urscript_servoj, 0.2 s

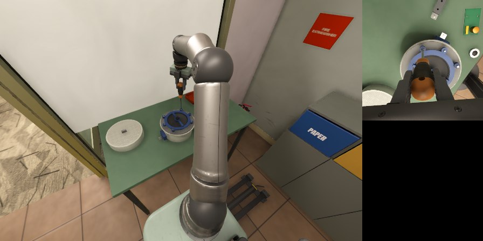R joints 33 31 16 74 -9 76 42, 577 -225 295, 0 0 -100, -86 -51 0, 31. Torso joints 511. Base. Camera 1 110 723, 59 -34 -73, -50 -86 0
servoj([0.5763, 0.5402, 0.2835, 1.2959, -0.1498, 1.3236, 0.7352])
rq_move(183)
set_torso([0.511])
set_base([0.000, 0.000, 0.0000])

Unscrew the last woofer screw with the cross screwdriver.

servoj([0.6356, 0.5501, 0.3744, 1.3009, -0.1989, 1.3241, 0.2604])
rq_move(206)
